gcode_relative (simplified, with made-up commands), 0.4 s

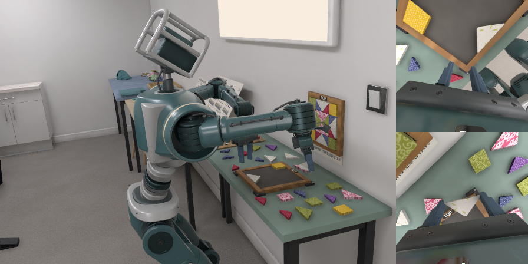R 526 -100 73, 18 -6 -98, -41 -91 -2, 83. L 334 65 72, 1 0 -100, -91 -41 -1, 39. Base. Camera -208 -1240 628, 25 92 -29, 96 -28 -8

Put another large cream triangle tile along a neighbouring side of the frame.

T1 G91 G1 X-80.9 Y-3.1 Z-13.2 A-2.8 B-1.2 C-44.3 S74.2
T2 G91 G1 X-2.6 Y108.2 Z-5.3 A0.1 B0.0 C31.0 S38.7
